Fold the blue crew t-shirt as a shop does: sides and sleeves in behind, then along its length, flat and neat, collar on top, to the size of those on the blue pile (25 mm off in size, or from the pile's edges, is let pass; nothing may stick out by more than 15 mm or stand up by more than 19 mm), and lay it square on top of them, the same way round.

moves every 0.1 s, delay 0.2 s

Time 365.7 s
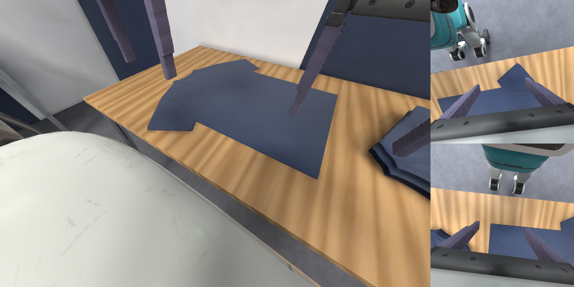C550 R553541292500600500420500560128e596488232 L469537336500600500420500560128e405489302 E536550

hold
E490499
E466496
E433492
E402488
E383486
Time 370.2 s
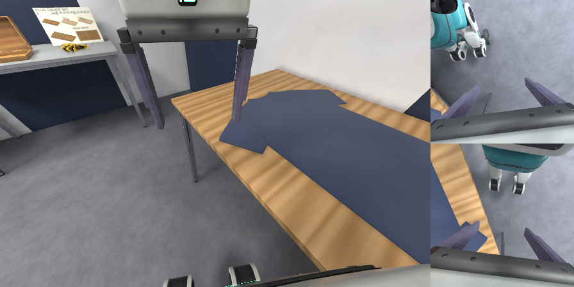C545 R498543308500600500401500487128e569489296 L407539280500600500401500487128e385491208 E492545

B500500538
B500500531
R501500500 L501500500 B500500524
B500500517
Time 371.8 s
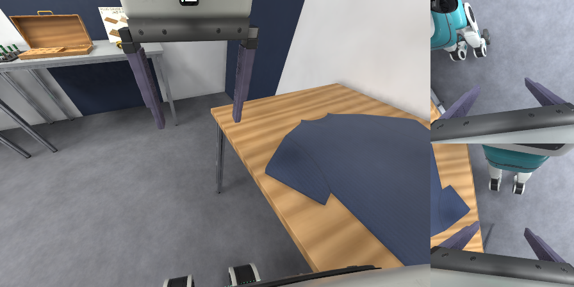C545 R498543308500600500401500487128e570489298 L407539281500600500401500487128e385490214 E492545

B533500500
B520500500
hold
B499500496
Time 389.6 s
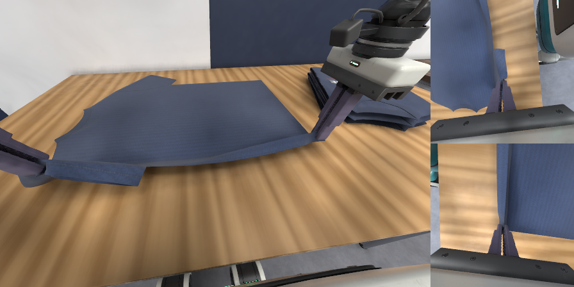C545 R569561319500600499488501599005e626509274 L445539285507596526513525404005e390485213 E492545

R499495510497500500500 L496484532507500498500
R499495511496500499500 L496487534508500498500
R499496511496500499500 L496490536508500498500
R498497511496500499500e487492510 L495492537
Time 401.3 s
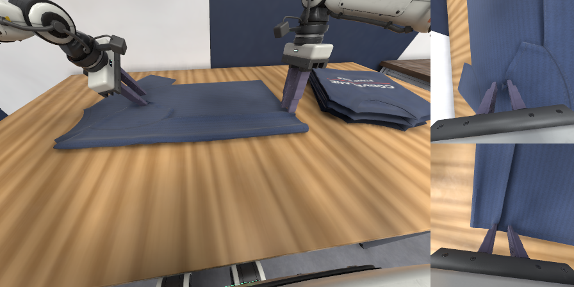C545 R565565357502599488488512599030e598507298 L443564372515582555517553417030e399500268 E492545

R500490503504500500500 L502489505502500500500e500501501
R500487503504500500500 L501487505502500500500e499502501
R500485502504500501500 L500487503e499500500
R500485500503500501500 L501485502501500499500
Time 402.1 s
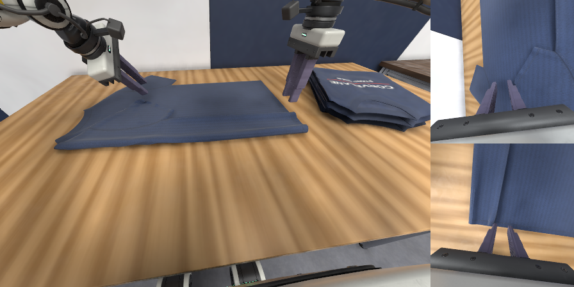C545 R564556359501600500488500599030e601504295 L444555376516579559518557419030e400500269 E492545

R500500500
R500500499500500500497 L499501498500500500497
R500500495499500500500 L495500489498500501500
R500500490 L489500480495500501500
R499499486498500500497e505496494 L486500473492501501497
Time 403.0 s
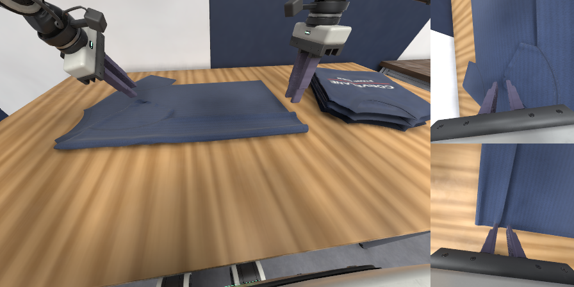C545 R564556352501600496488504599021e604502292 L437555363514586549516547413021e395498261 E492545

R499500482495500499500 L482501464486500502500
R500500483495500500497 L482501464486501503497
R500501483495500500500 L482500465486501503500
R500501484495500499497 L483500467485500503497
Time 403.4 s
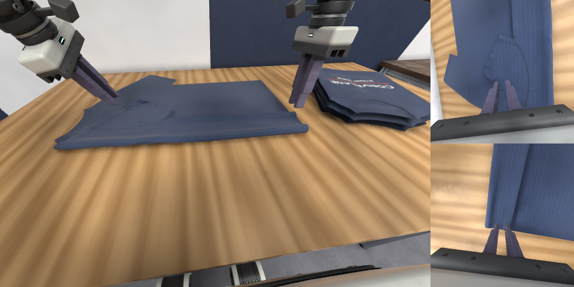C545 R564556344501599489489511599015e606502291 L429555347511594531514529405015e392497257 E492545

R500501486495500499500 L485500469485500504500
R500501487495500500497 L487500472485501504497
R500501488495500500500 L488501474485500503500
R500502491496500500497 L489501478486500503497
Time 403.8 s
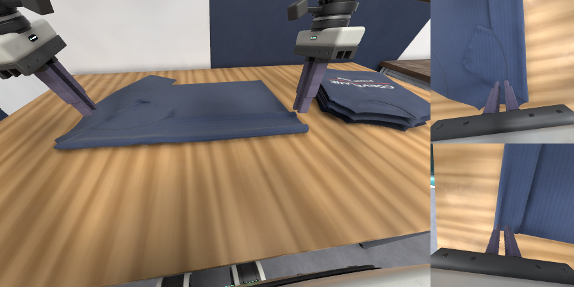C545 R564557337502598482489518598008e607503290 L422554332506599510512509401009e392495256 E492545

R500503493497500500500 L491501481487501503500
R501506494498500500500 L493504483491500502497e499504504
R501509494 L494508486495500501500
R500511495 L495514488
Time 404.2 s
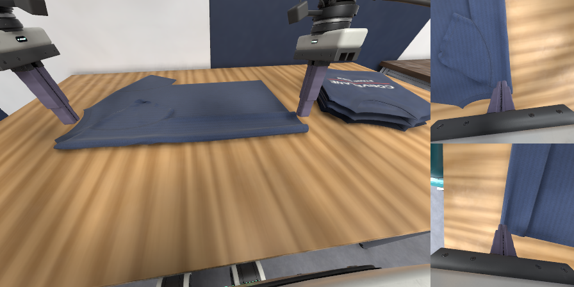C545 R564558333502597477489523597000e608504290 L417555323502599490511489401000e394496258 E492545

R500512497e502501499 L496518491
R500511498 L497518493
R500509499 L499516495
R500506499 L499509497
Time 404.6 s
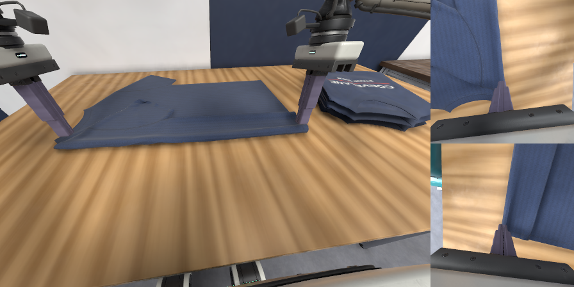C545 R564563332502597476489524596000e610505289 L415561318502599487511487402000e390498255 E492545

hold
hold
hold
R500502501 L500502501
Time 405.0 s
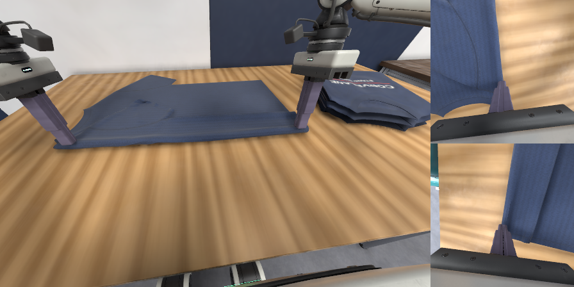C545 R564565331502597476489524596000e610505289 L415565317502599487511487402000e389499255 E492545

R500505500 L500504500
R501508500 L500505500
R501508500 L500504500
R500506500 L500503500
R500502500
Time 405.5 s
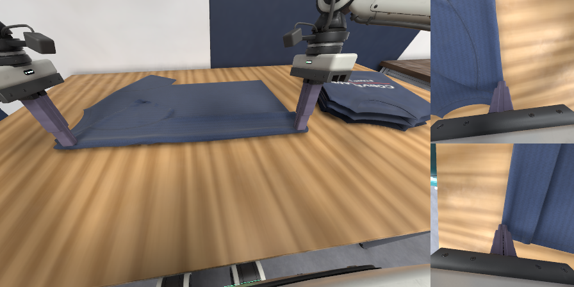C545 R564567331502597476489524596000e611506290 L415566317502599487511487402000e389499255 E492545

hold
L501501500
R500501500
R500502500 L500501500
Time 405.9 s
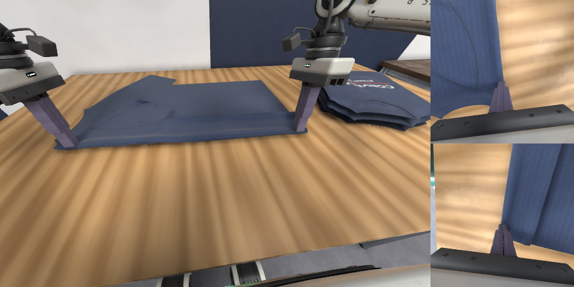C545 R564568331502597476489524597000e611507290 L415567317502599487511487402000e389500255 E492545

L500501500
L500502500
hold
hold
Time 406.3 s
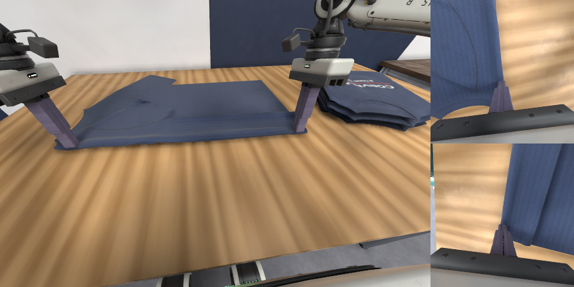C545 R564568331502597477489524597000e611507290 L415568317502599487511487402000e389500255 E492545

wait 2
R500501500 L500501500
R500502500 L500503500
L500504500
L500502500
R500502500
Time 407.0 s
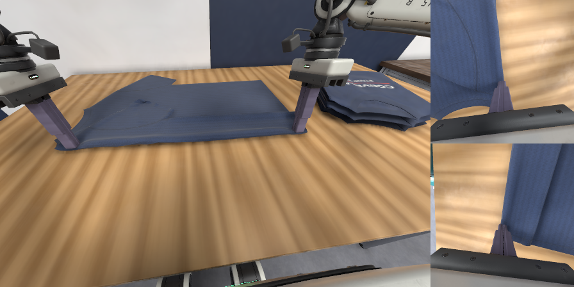C545 R564568331502597477489524597000e611507290 L415568317502599487511487401000e388500255 E492545

hold
R500502497 L500502498
R501502494 L500502494
R501502490 L501502489
R501502487 L501502486
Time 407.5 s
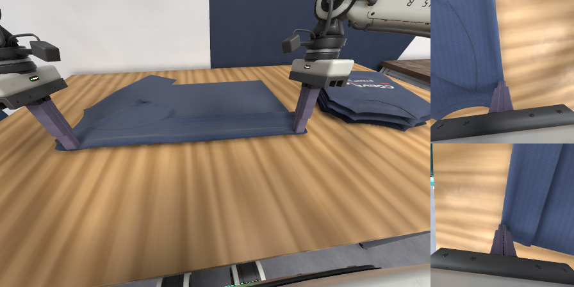C545 R564568330502597477489523597000e612507289 L415569316502599487511487401000e388500254 E492545

R501501485 L501502485499500500500
R502501484 L501502483
R502502483 L501502481
R501502482 L501502481
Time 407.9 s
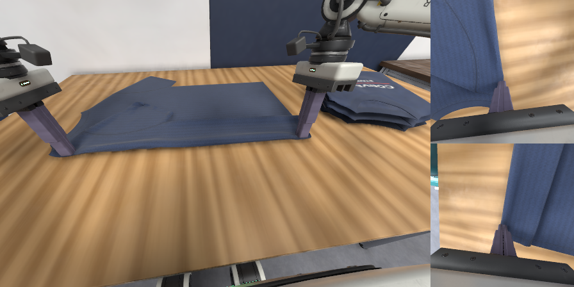C545 R565568324502597477489523597000e615507286 L416569310502599487511487401000e385500249 E492545

R501502483 L501502482
R501502485 L501502484
R501502486 L501502485
R501502488 L501502487
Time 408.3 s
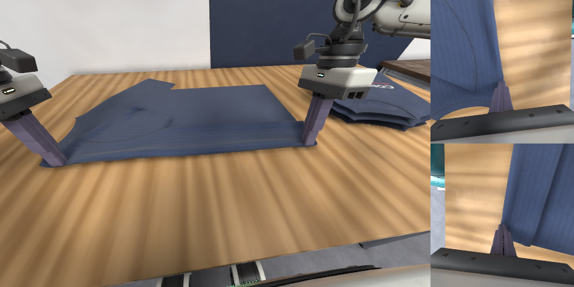C545 R565568318502597477489523597000e619509283 L416569303502599488511487401000e382501244 E492545

R501502491 L501502491
L500502495
hold
hold
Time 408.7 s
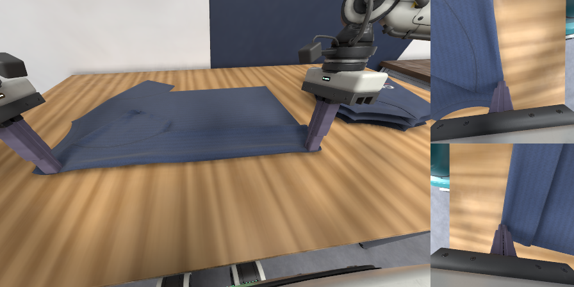C545 R565568314502597477489523597000e621509281 L417569299502599487511487401000e381502241 E492545

hold
R500502498
R501502495 L500502495
R501502491 L500502490
R501502488 L501502487
R501502486 L501502486
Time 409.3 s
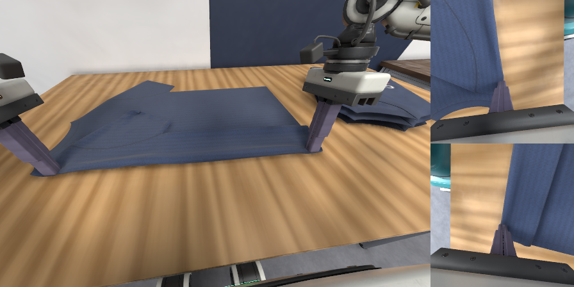C545 R566568312502597477489523597000e622509280 L417569297502599487512487402000e380502239 E492545

R502502485 L501503484
R502502484 L501503482
R501502482 L501502481
R501502481 L502502480
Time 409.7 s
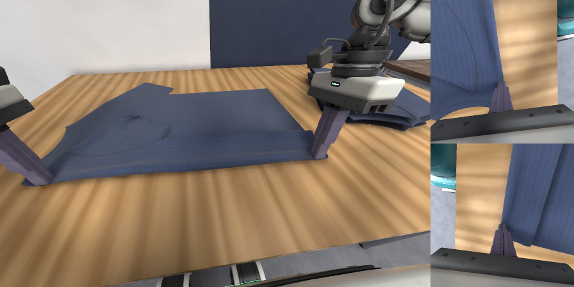C545 R566568306502597477489523597000e625511277 L417569291502599488511487401000e378504234 E492545

R502502480 L502502478
R502502479 L502502477
R502502479 L502503477
R502502478 L502503477
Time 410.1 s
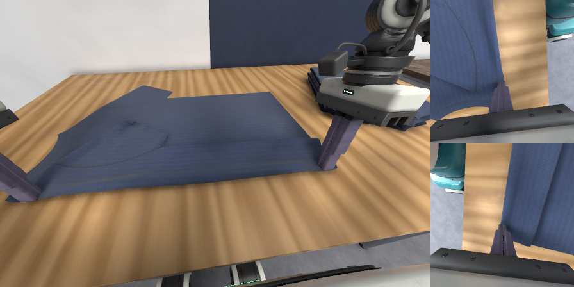C545 R567568298502597477489523597000e628513273 L418569282502599488511488401000e375508228 E492545

R502502478 L502502476
R502502478 L502502476
R502502478 L501502477
R502502479 L501502477
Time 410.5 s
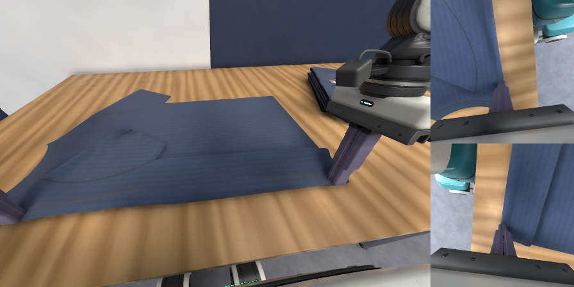C545 R568568289502597477489523597000e631515269 L419569272502599488512488401000e372514222 E492545

R501502480 L502502478
R501502481 L502502479
R502502482 L502502480
R502501482 L502502481
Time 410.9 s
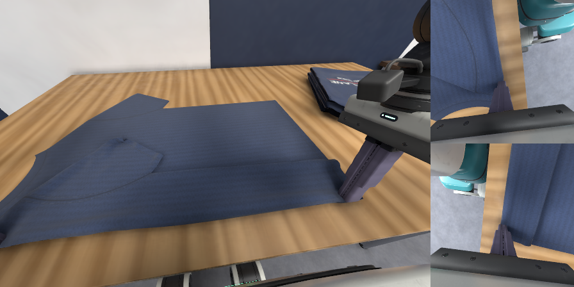C545 R568568281502597477489523597000e634518266 L419569263502599488512487401000e370522217 E492545

R501502484 L501502483
R501502486 L501502485
R501501487 L501502486
R501502489 L501502488
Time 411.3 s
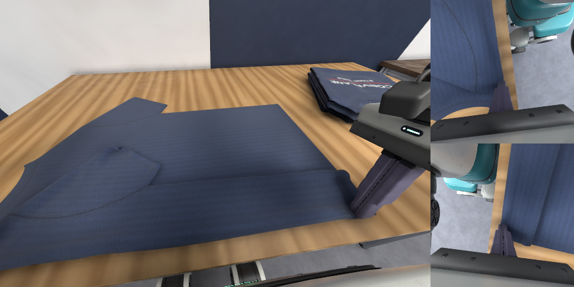C545 R569568274502597477489523597000e635520263 L420569256502599488512487401000e369528215 E492545

R501502493 L500502493
hold
hold
hold
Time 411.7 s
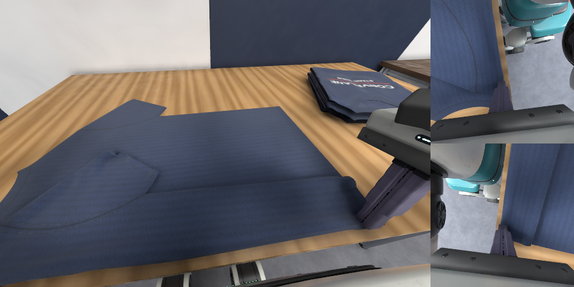C545 R569568271502597477489523597000e636521262 L420569253502599487512487402000e369531214 E492545

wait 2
R500499499e499495500 L500499499e500498500
R500493499e499489500 L500493499e500492500
R500485500e500484501 L500486499e500485500
R500479500e500479501 L500479499e500479500
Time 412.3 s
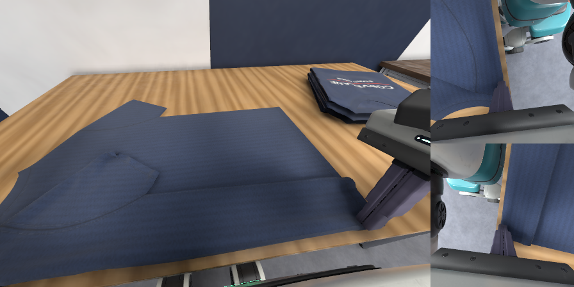C545 R569569271502597476489524596000e636520262 L420569253502599487511487402000e369531214 E492545

R500475500e499476501 L500474500e500475500
R500473500e499475501 L500472500e501473500
R500474500e499476501 L500475500e500475500
R500477500e499477501 L500477500e500477500
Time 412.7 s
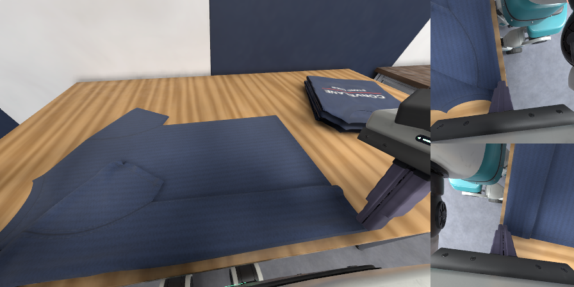C545 R569568271502597476489524597000e636520262 L420568253502599487511487402000e369530214 E492545

R500478500e499477500 L500478500e500477500
R500478500e500477500 L500478500e500478500
R500479500e500478500 L500479500e500479500
R500479500e500478501 L500479500e500479500
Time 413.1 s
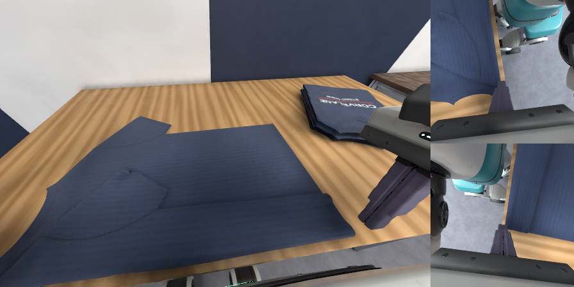C545 R569567271502597476489524596000e636520262 L420568253502599487511487402000e369530214 E492545

R500479500e500478501 L500479500e500479500
R500482500e500479500 L500483500e500481500
R500489500e500484500 L500489500e500487500
R500496500 L500495500
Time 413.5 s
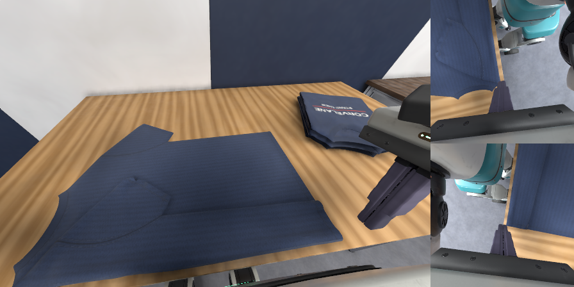C545 R569568271502597476489524596000e636521262 L420569253502599487512486402000e369530214 E492545

R500499500
hold
hold
hold
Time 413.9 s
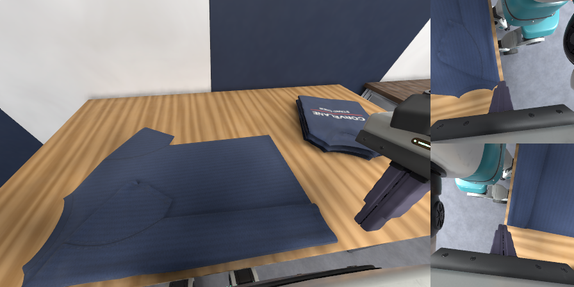C545 R569569271502597476489524596000e636521262 L420570253502599487511487402000e368531214 E492545

R500500502500500500540 L498502501500499500540
R500500503 L496505502501499500500
R499500504 L495506502501500500500
R499500504e499499502 L496505503501502501500e501496494
R500500504e499498501 L496504503501502502500e504481487
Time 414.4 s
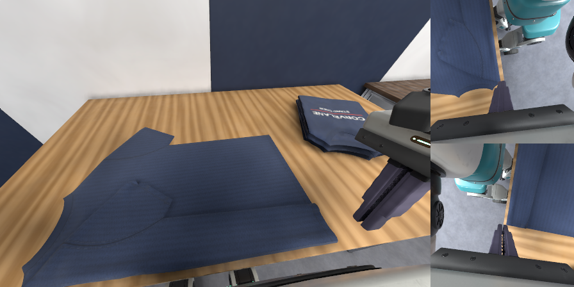C545 R569569272502597476489524596025e636521262 L419571253502599488512487402017e368535214 E492545

R500500504 L494505503e505473476
R499500506501500500500 L491510502502498500500e509472465
R499500510 L488516503503497499500e512473459
R498500514501500500500 L486521506504498499500e512479464
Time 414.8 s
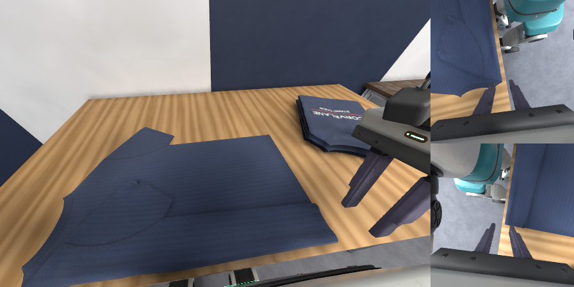C545 R569569274502597476489524597040e635520263 L417573254500599488510488401040e370527208 E492545

R498500517501500500500 L488520508504499500500e508489478
R498501519502500500500 L492518510504499500500e504495488
R497501519 L494516511504499500500
R497501520502500500500 L496515511504500501500
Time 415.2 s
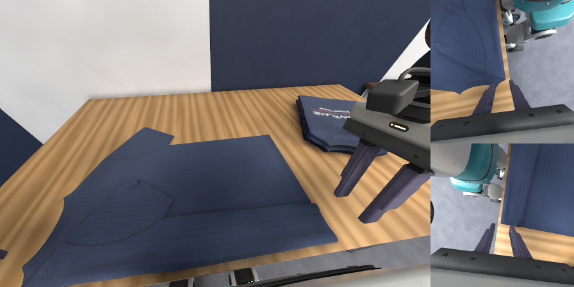C545 R568569281502597478489522597040e634518266 L412581257501600493513493401040e373521197 E492545

R498502521 L498514512504500501500
R498502521502500500500 L501512514503499501500
R497502522 L507510516
R497503523502499500500 L514509518
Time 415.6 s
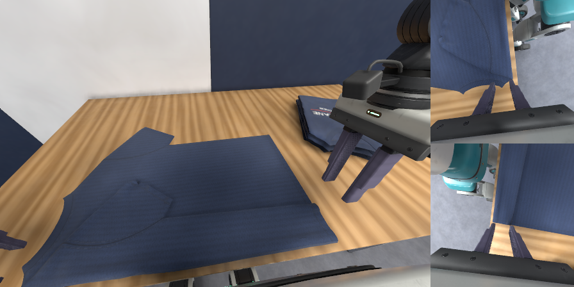C545 R567570290502598480489520597040e631516270 L411588263500600499513499401040e372523200 E492545

R497503523502499500500 L521508520
R497503523502500501500 L528507521e495565563
R497504523503500501500 L532506522e505552565
R498505523 L534506523e512531563
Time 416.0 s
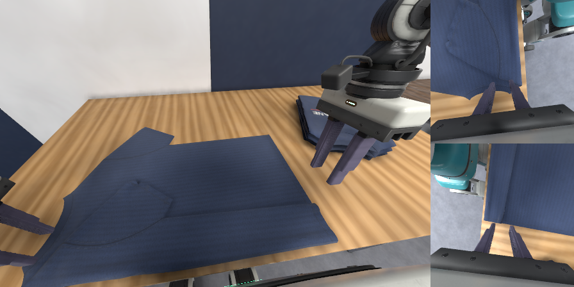C545 R566571300502598482488518598040e628515274 L418592271500600499514499401040e368545222 E492545

R498505523502500500500 L534507524e513517554
R497505523502500500500 L531508524e515507546
R497505524503500500500 L527509522e513500536
R497506523503500500500 L523511522e511497528
